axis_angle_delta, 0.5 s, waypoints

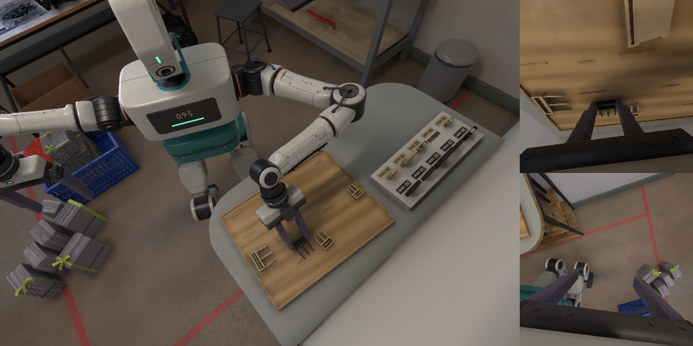R 330 -350 232, 0 0 -100, 0 -100 0, 128. L 533 231 27, 46 19 -87, -40 92 0, 45. Base. Camera 746 157 833, -50 2 -87, 23 97 -11

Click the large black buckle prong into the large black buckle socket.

left position: 0.1 0.0 1.4; gripper: 3.5
base: 0.0 0.0 0.0
